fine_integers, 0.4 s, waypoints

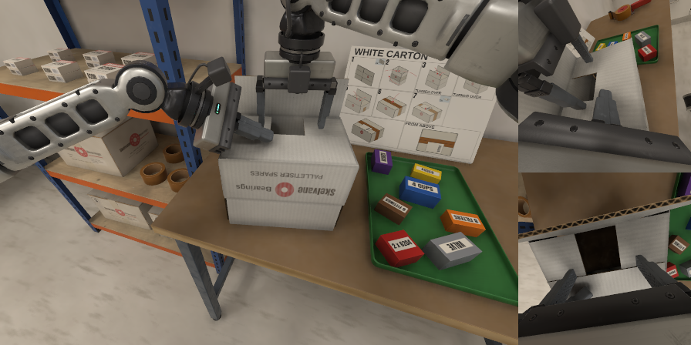R 527 17 213, 6 1 -100, 11 -99 0, 108. L 475 62 205, 36 -78 -52, -82 1 -57, 0. Base. Head 10 41. Camera 123 14 426, 74 13 -66, 17 -99 0
52686,1732,21254,-31294,-1759,-1002,10752,47473,6214,20533,15250,-20753,14219,0,0,0,0,1684,7225

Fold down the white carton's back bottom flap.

55334,152,28789,-30771,-1738,-5080,3394,47533,6287,20211,15369,-20788,14116,0,-9,0,-1,1678,7223
